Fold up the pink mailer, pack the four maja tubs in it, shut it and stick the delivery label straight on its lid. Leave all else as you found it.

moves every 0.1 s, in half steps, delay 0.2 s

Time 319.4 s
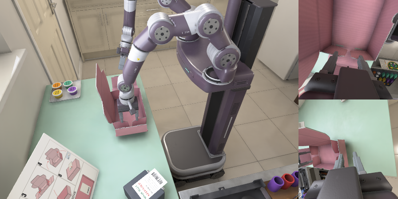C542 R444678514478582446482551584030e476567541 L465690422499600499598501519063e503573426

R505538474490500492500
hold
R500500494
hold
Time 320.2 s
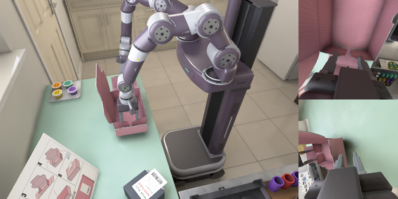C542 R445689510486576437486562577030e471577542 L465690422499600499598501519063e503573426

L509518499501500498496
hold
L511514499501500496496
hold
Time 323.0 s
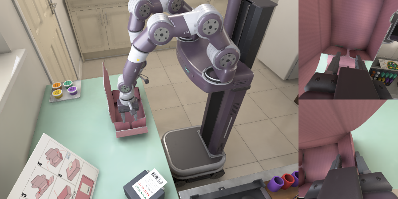C542 R449699477448584487480503598046e483581485 L466691422500600500598500519047e503574426

R496504507499500502500
R495502515499500502490
R494502517499500502490
R495500515500500500490
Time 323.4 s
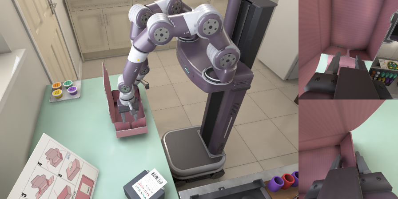C542 R447701478442581489480500598037e482584485 L466691422500600500598500519047e503574426

R497498514
R499498510500500500490
R498500506500500500472
hold
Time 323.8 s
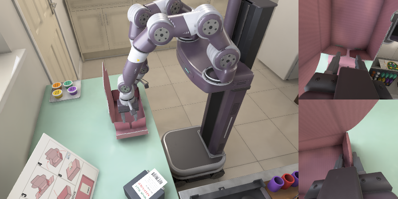C542 R447701480443581488480500598023e481584487 L466691422500600500598500519048e503574426

hold
hold
hold
R501498498
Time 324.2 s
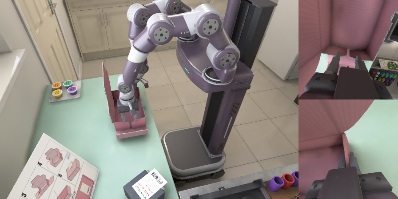C542 R447701481443581489481500598014e481584487 L466691422500600500598500519047e503574426

hold
hold
hold
R501502496
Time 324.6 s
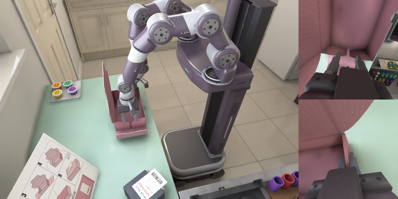C542 R447701481443581489481500598013e481584487 L466691422500600500598500519047e503574426

R501518496
R499528496499500502507
R501530496 L508512501501500498500
hold
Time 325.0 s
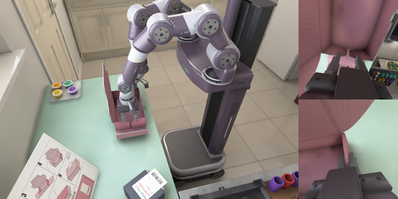C542 R447702481443581489481500598013e480586487 L466691422499600499598501519047e502574426

R501522496500498500500
R501522496
R499522496
R499524496
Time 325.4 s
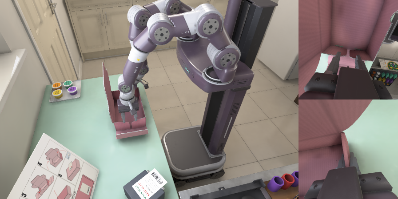C542 R447703481443582489481500598013e480586487 L466691422499600499598501519047e502574426

hold
hold
hold
hold
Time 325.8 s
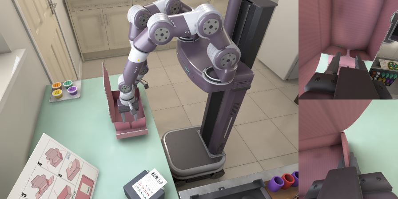C542 R447703481444582490481500598013e480586487 L466691422499600499598501519047e502574426

hold
R499524496
R499502497500500500500
R501504498499498502500
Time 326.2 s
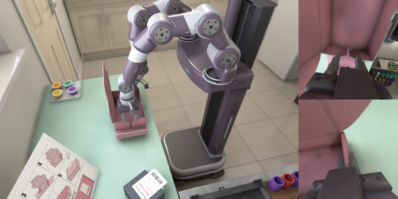C542 R447703481444582490481500598013e480586487 L466691422499600499598501519047e503574426

R501504496498498506500
R503498499
R504494499498498506490
hold
